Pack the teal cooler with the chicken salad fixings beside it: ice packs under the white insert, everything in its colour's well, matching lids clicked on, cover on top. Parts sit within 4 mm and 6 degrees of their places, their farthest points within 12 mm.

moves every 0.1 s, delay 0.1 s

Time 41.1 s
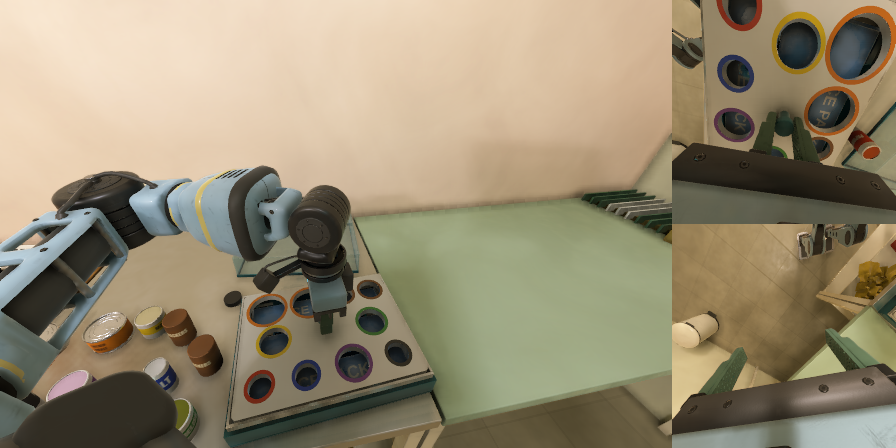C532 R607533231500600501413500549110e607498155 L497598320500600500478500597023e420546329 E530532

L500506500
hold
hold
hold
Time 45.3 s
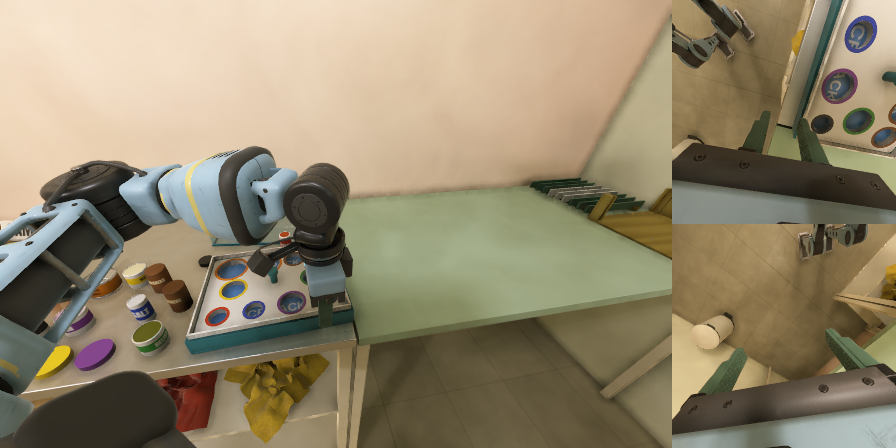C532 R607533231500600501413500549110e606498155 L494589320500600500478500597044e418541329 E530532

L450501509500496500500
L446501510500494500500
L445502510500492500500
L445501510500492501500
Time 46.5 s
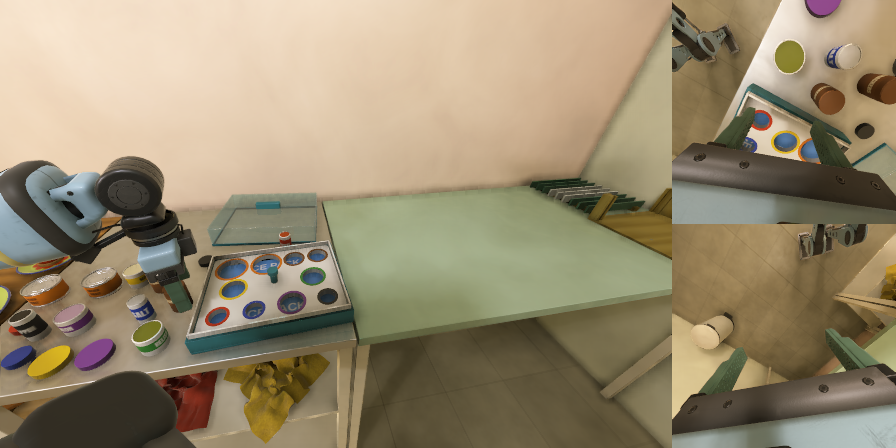C532 R607532231500600501413500549110e606497155 L424590333500600500448501585078e363549283 E530532

L445501510500492501500e488505472
L445502510500492500500e491505475
L445502510500492500500e493504479
L445501510500492501500e495502484
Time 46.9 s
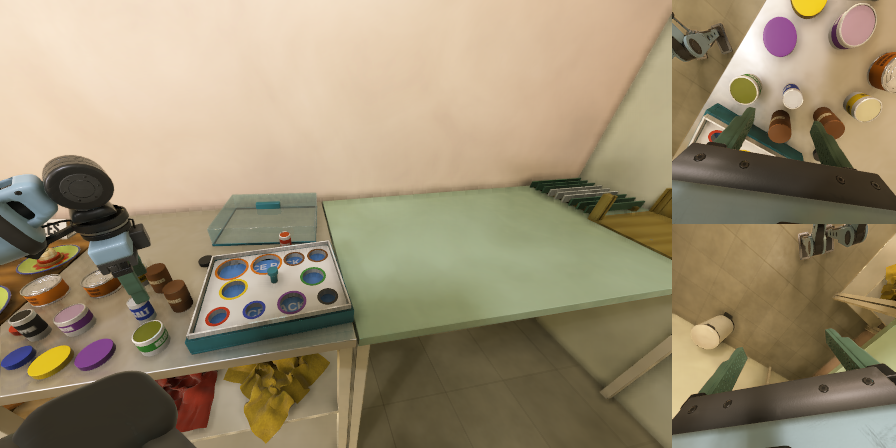C532 R607533231500600501413500549110e607498155 L402591337500600499439501579078e360552274 E530532

L446501511500492501500e497501488
L446501511500492500500e498500492
L446501510500492500500e499500496
L445501510501492501500e500498500
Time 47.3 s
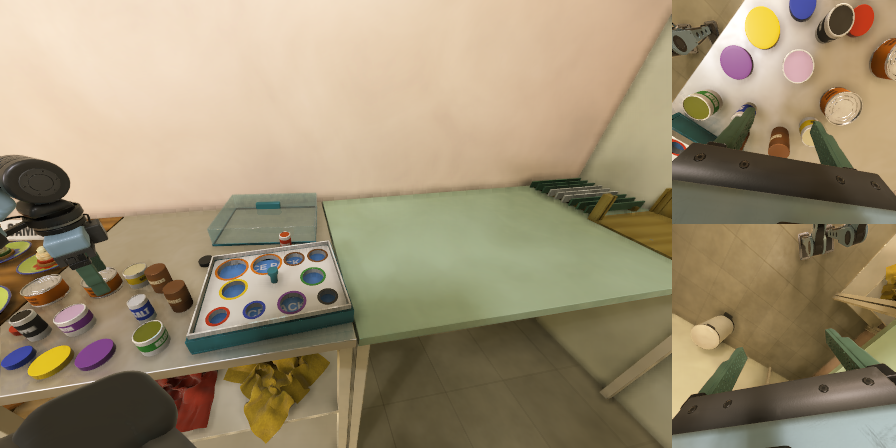C532 R607533231500600501413500549110e607498155 L379592341501600499430501572078e358552269 E530532

L446501511501492501500e501497505
L446501511500492501500e502499509
L446503511500493501500
L448508511501495500500
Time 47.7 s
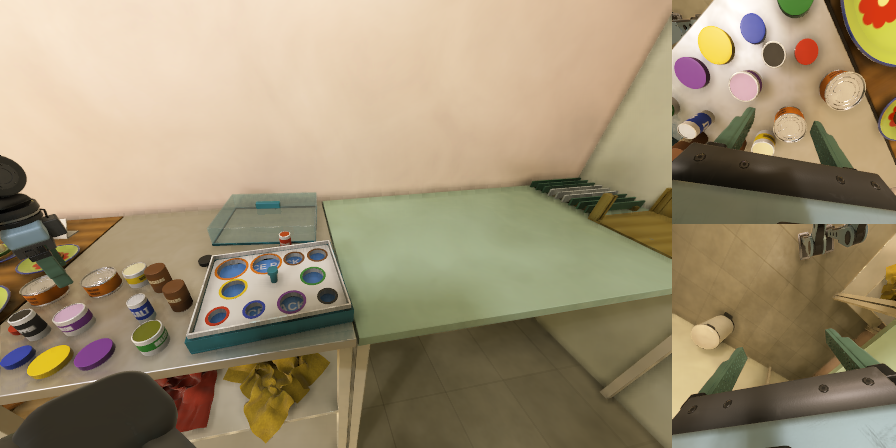C532 R607532231500600501413500549110e606498155 L354592346501600499422501562078e359552270 E530532

L451513510501496501500
L465516508
L481517506
L493511504
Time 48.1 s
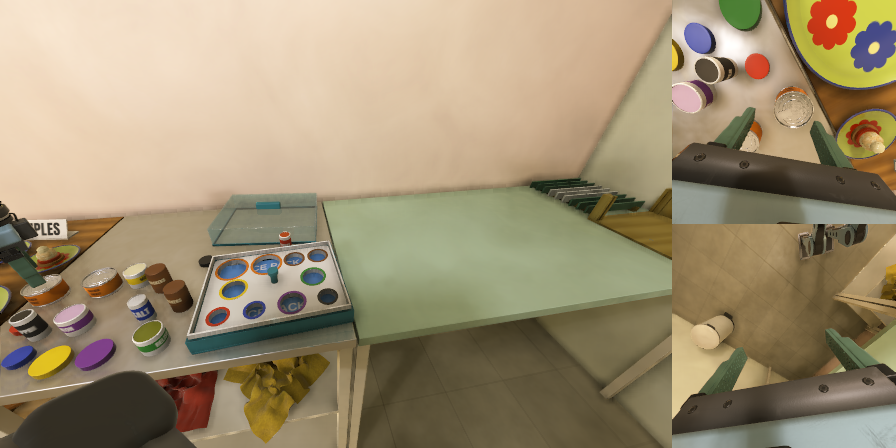C532 R607533231500600501413500549110e607498155 L333599349500600500418500557078e361550278 E530532

L498504502
L500500500500500500500
hold
hold
L500509501
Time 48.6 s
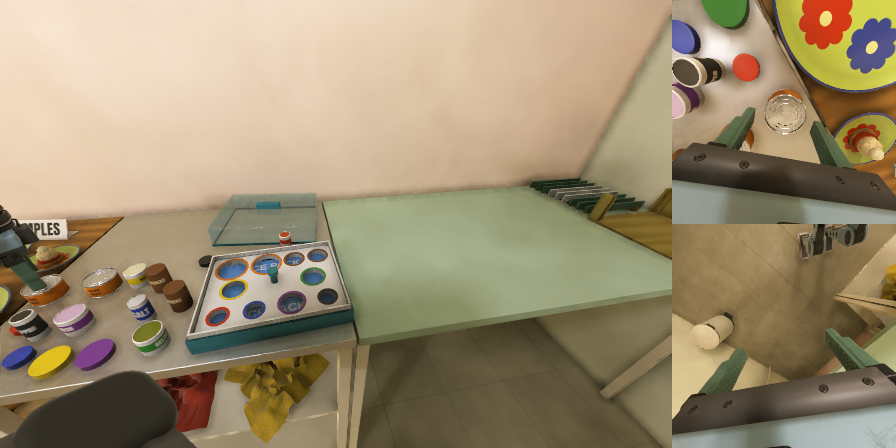C532 R607533231500600501413500549110e607498155 L332600350500600500418500558078e361550278 E530532

L499517501
L499518501
L500514501
L501508501
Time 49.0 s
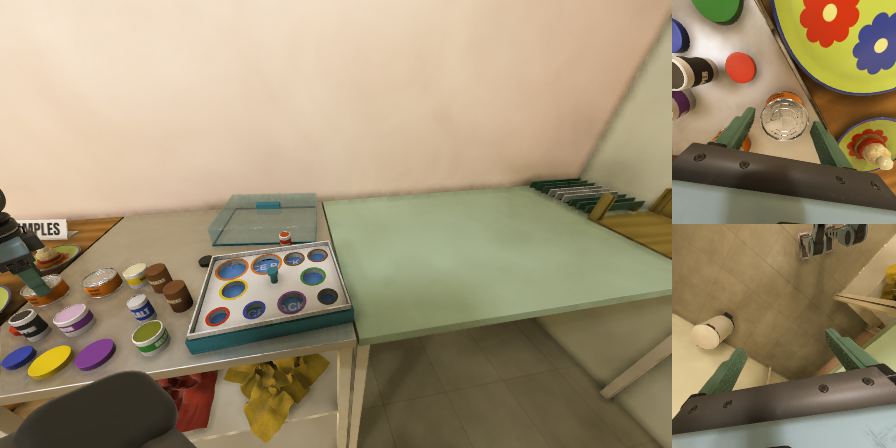C532 R607533231500600501413500549110e607498155 L332607350500600500418500558078e362551279 E530532

hold
L500500500
hold
L500500500500500500481
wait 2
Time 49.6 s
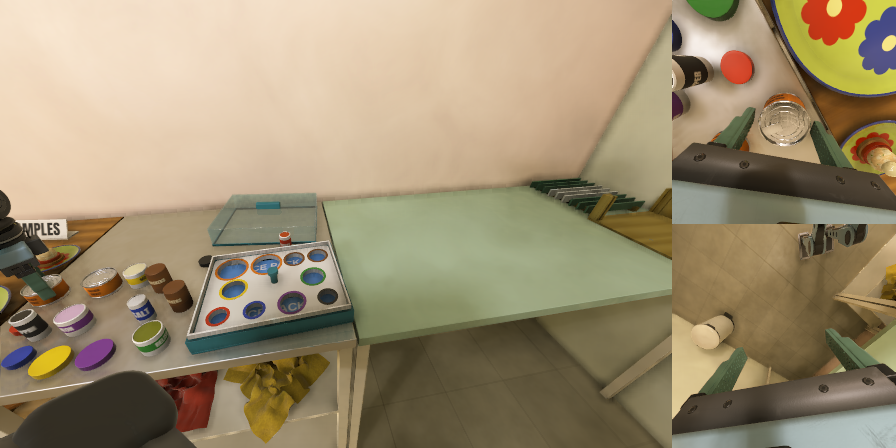C532 R607533231500600501413500549110e607498155 L332608350500600500418500558077e362551279 E530532

hold
L500498500
L501489500500500500495
L505478500
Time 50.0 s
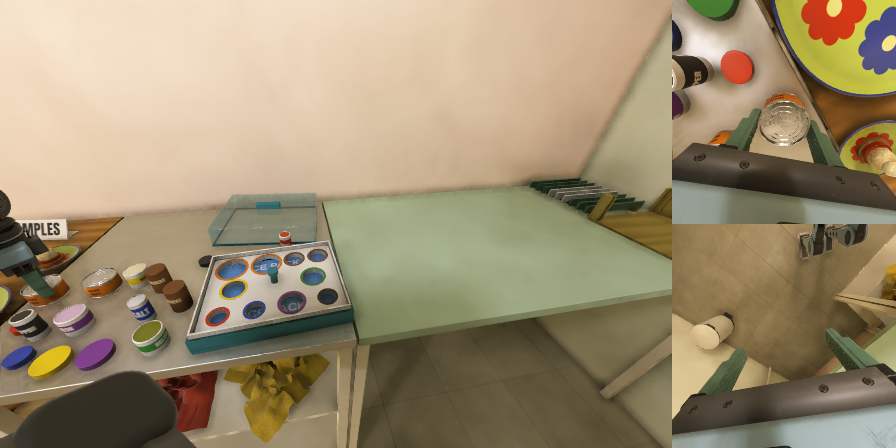C532 R607533231500600501413500549110e607498155 L332608350500600500418500558063e362551279 E530532

L516470502500499500500
L529466503e498501497
L540471504500498500500
L546480506500497500500
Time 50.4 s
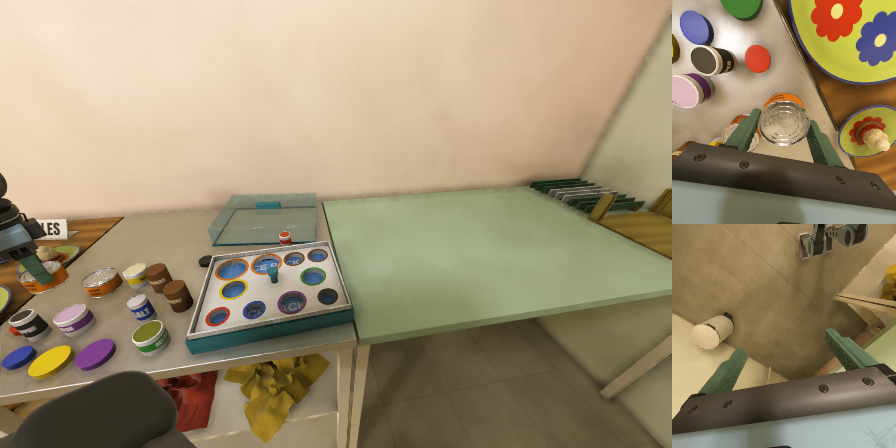C532 R607533231500600501413500549110e607498155 L341594351500600500418500557063e361550277 E530532

L550488506
L552493507500498500500
L552496506500497499500
L552498506499497499500
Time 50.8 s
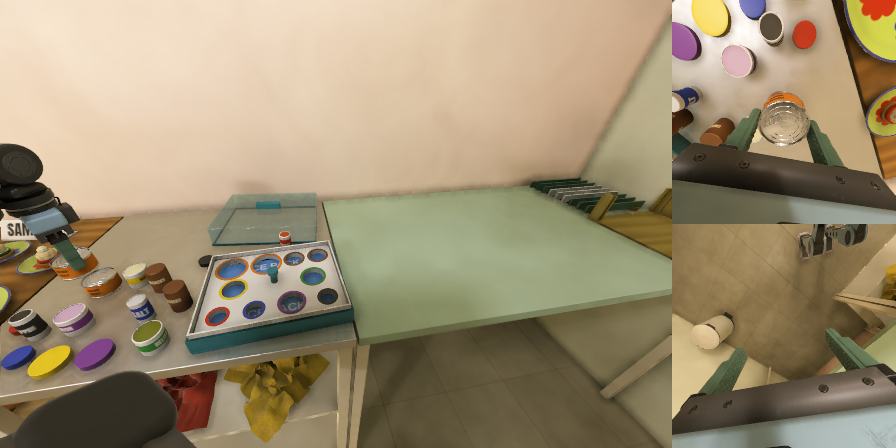C532 R607533231500600501413500549110e607498155 L360590354499600500416499554063e361550278 E530532

L552500506499497499500
L552500507500498500500
L552500507500498500500
L552499506500497499500
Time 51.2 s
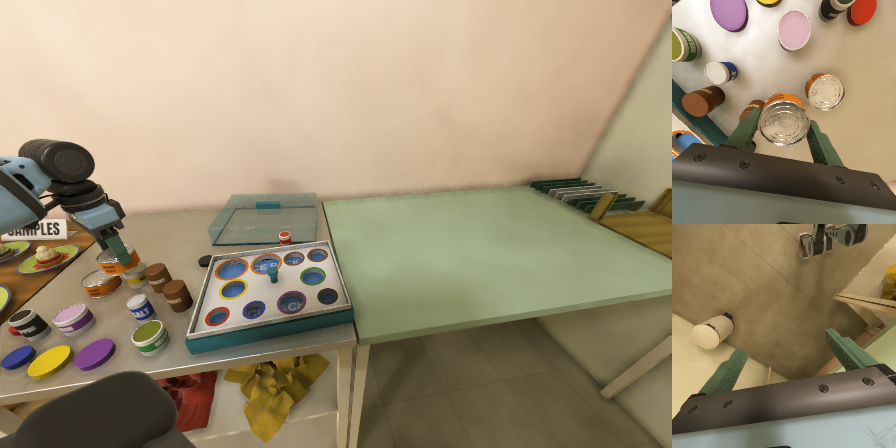C532 R607533231500600501413500549110e607498155 L386589357499600500413500550063e364549285 E530532

L552499506500497499500
L552499506500498500500
L551500507500498500500
L551500507500497500500
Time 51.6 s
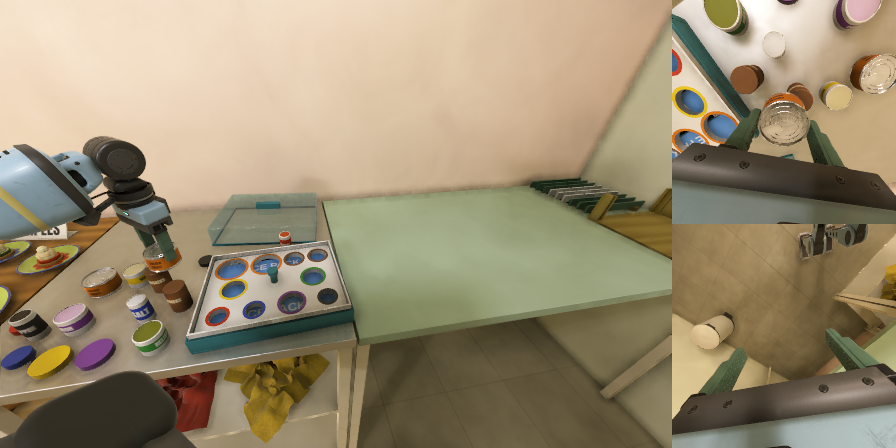C532 R607533231500600501413500549110e607498155 L408589359500600499411500546063e370548296 E530532

L552500506
Re500500499 L550501506500498499500e522495526
L544507505e520495521
L535513504
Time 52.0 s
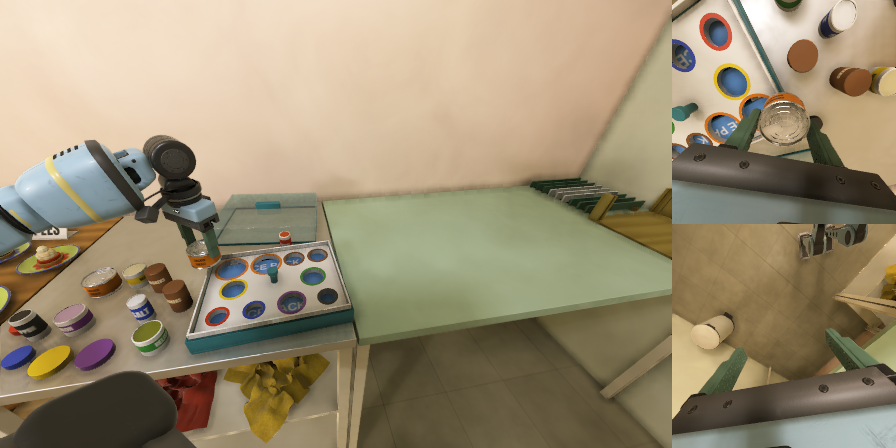C532 R607533231500600501413500549110e607498155 L428590362500600499410500543063e378547304 E530532

L519515502
L506511501
hold
hold
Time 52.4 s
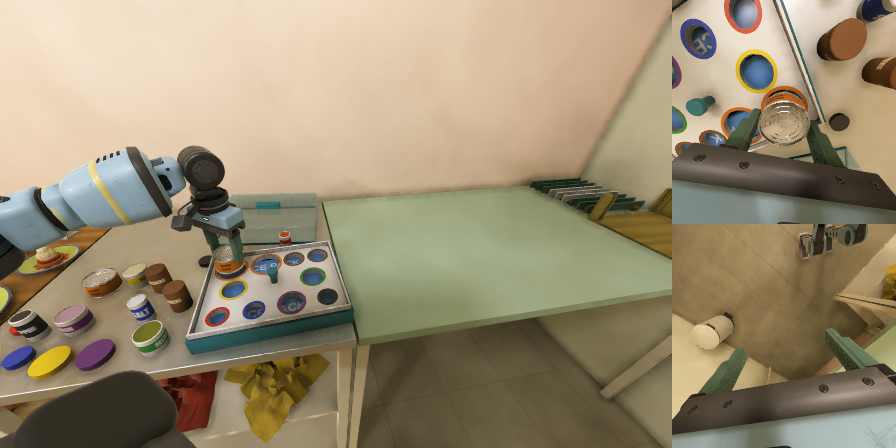C532 R607533231500600501413500549110e607498155 L437595363500600499410501543063e382548309 E530532

hold
hold
L500500500
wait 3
L500504501
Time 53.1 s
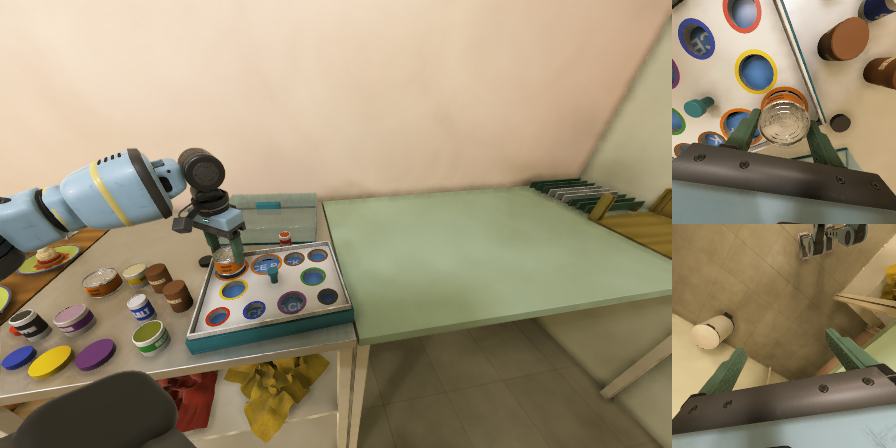C532 R607533231500600501413500549110e607498155 L437596363500600499410501543063e382548309 E530532

L500509502
L500510501
L500509500501499500500
L500509500
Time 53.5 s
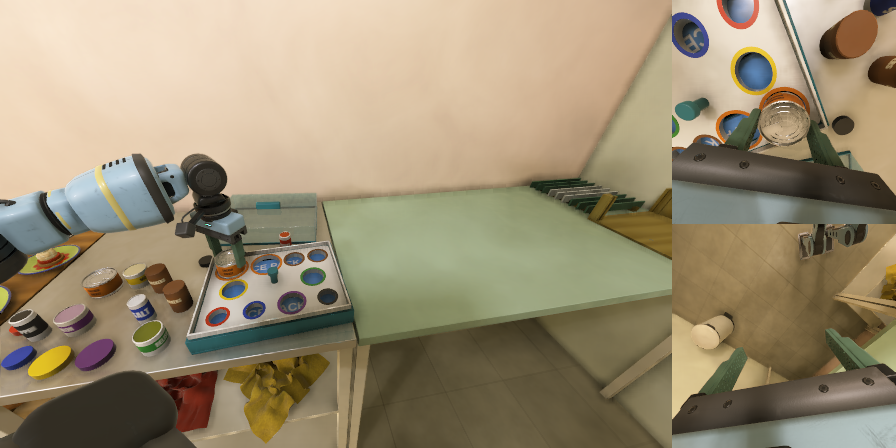C532 R607533231500600501413500549110e607498155 L437599363500600499410501543063e382548309 E530532

L500508500500500500500
L500504500
L500501500
hold
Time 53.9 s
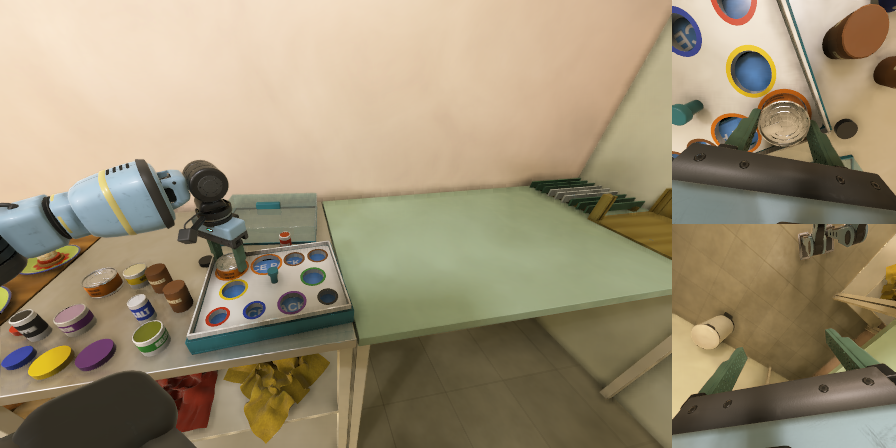C532 R607533231500600501413500549110e607498155 L437602363500600500410500543063e382549309 E530532

hold
L500500500500500500515
hold
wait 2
L500495500
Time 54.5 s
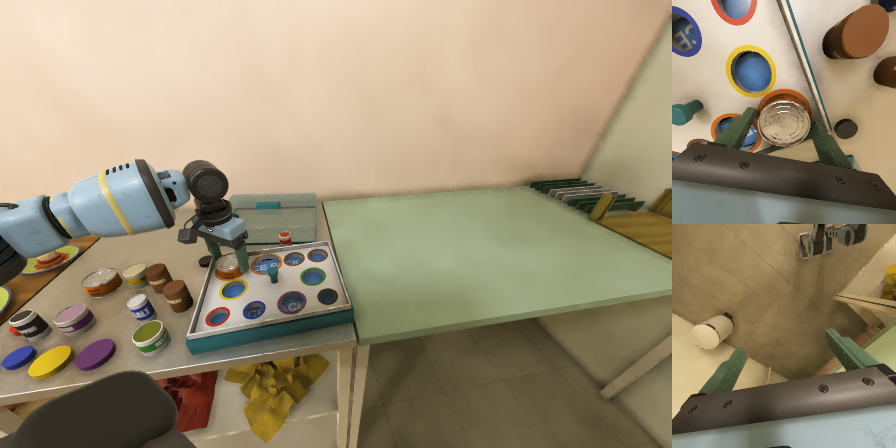C532 R607533231500600501413500549110e607498155 L437602363500600500410500543078e382549309 E530532

L499484500
L492474499
L480470498
L467478497
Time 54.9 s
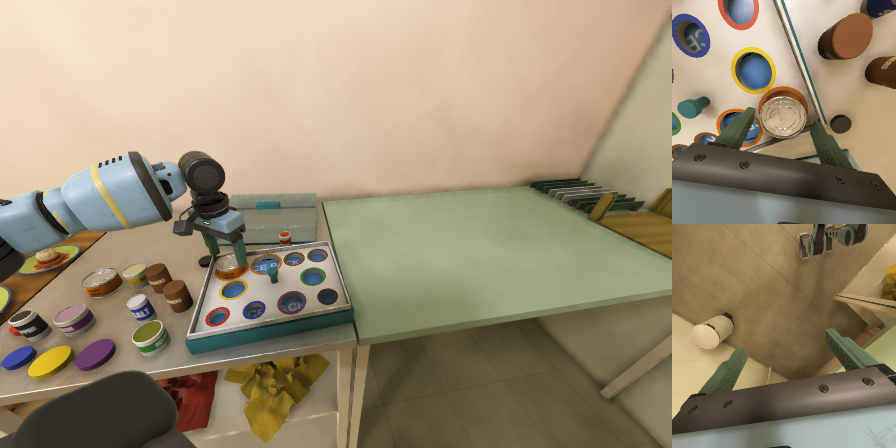C532 R607533231500600501413500549110e607498155 L436595363500600500410500543078e381548309 E530532

L456492496
L450503495
L448507495
L448507496
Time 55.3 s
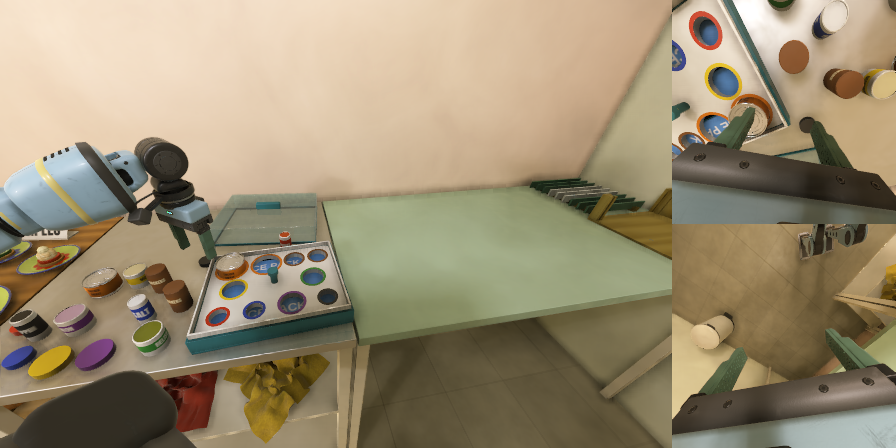C532 R607533231500600501413500549110e607498155 L416591361501600500410501543078e371548297 E530532

L449507496
L449507496e486503478
Re500501500 L449506495e489505480
L449506495e490505481
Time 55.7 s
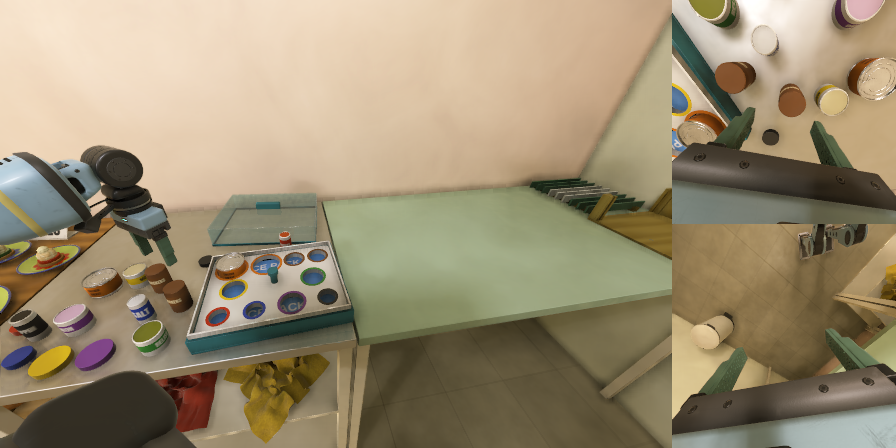C532 R607533231500600501413500549110e607498155 L396593360501600500410501543078e366548289 E530532

L450507496
L450509496
L451509496
L459509496
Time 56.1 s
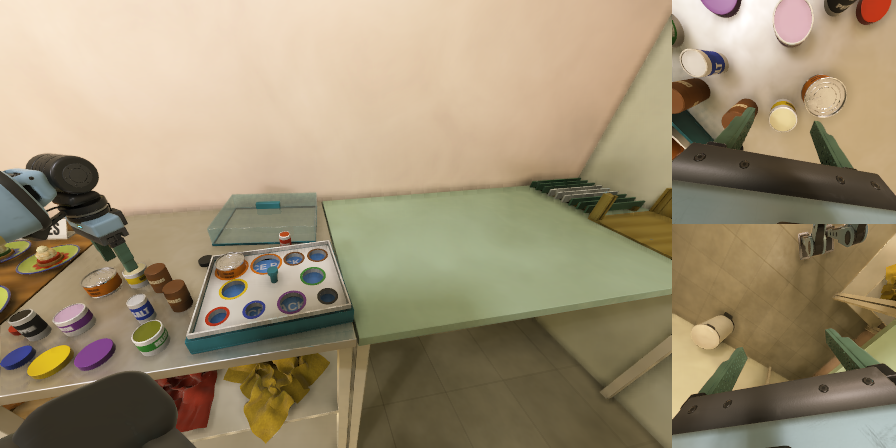C532 R607532231500600501413500549110e607498155 L371597358501600500410501543078e362550280 E530532

L470509497
L483507499
L493503500
hold
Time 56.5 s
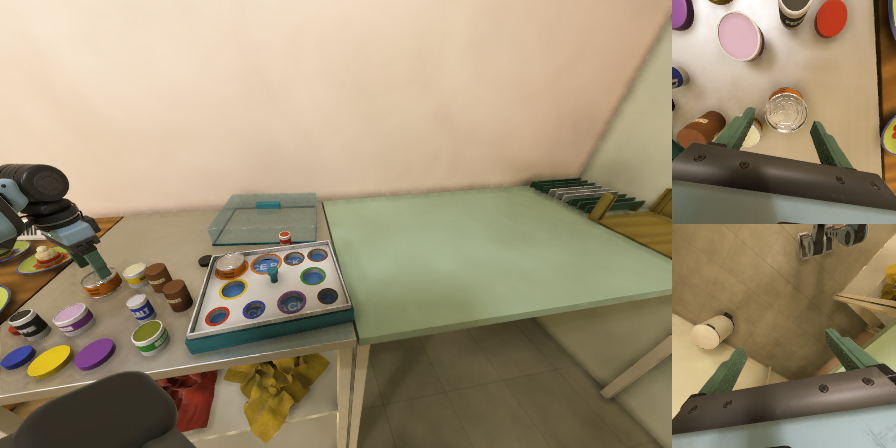C532 R607532231500600501413500549110e607498155 L360600356501600500410501543078e362550279 E530532

hold
hold
hold
L501509500
L501518500
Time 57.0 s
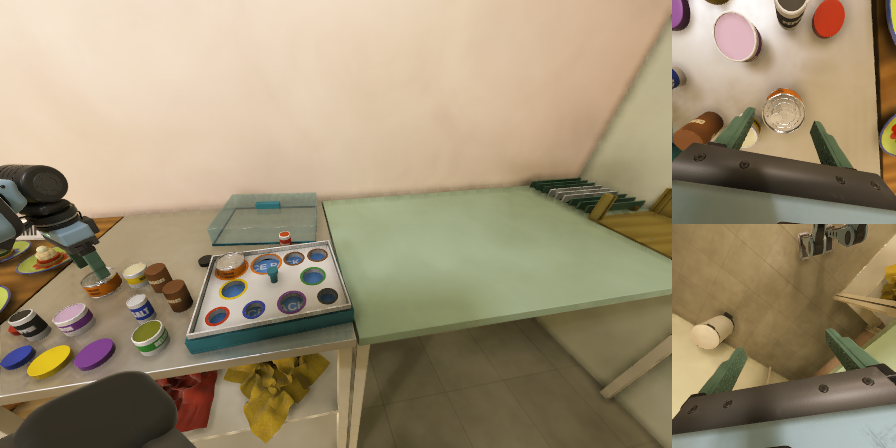C532 R607532231500600501413500549110e607498155 L360601357500600500410500543078e362550279 E530532

L500518500
L500514500
L500508500
hold
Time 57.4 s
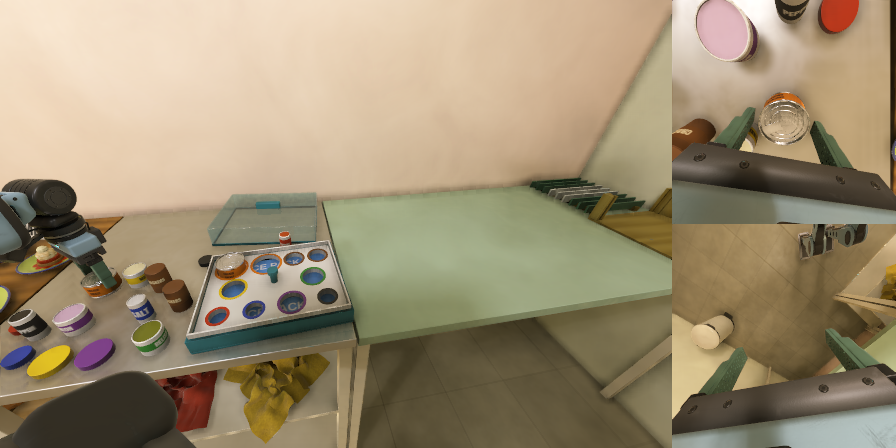C532 R607532231500600501413500549110e607498155 L360608357500600500410500543078e362550279 E530532

L500500500
hold
L500500500500500500481
hold
hold
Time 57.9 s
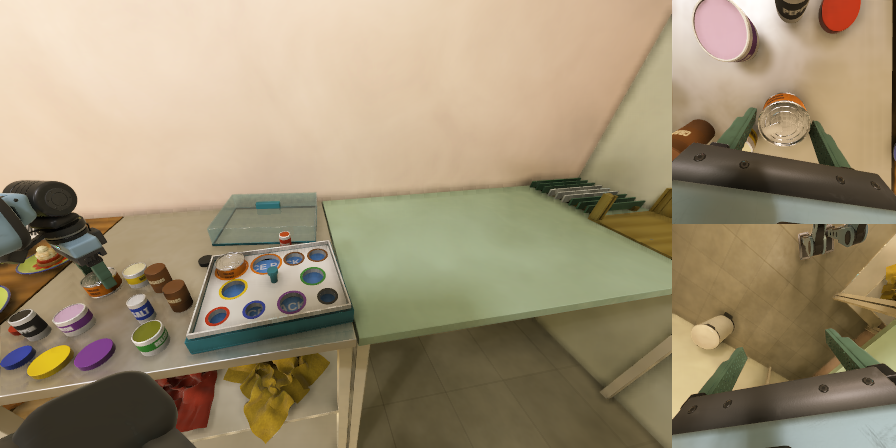C532 R607532231500600501413500549110e607498155 L360608357500600500410500543067e362550279 E530532

hold
L500498500
L500489500500500500495
L502477500e500503501
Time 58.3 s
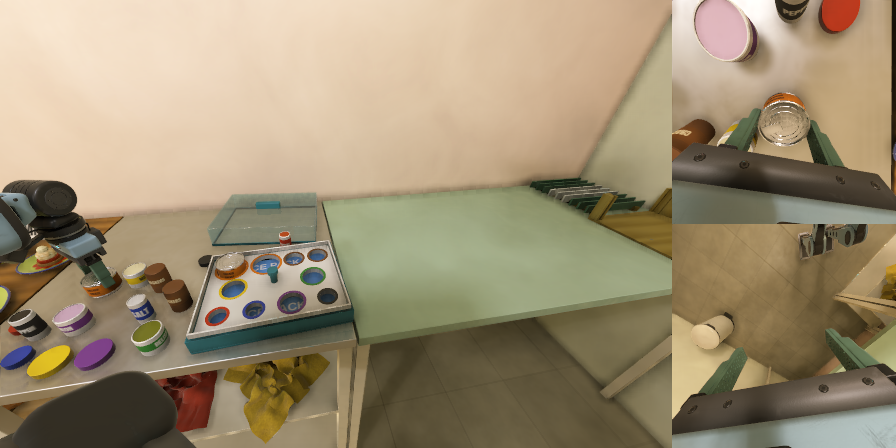C532 R607532231500600501413500549110e607498155 L360606356500600500410500543063e362549279 E530532

L507464501
L513457502500499501500
L528465503
L542481504499499500500
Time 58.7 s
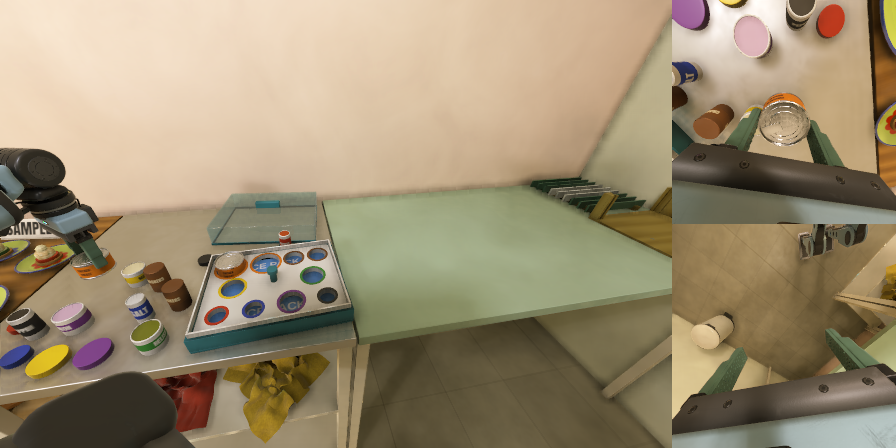C532 R607532230500600501413500549110e606497155 L367590357499600500409499542063e362549281 E530532

L549492506500498500500
L551496506
L551498506500499499500
L552498506499499499500
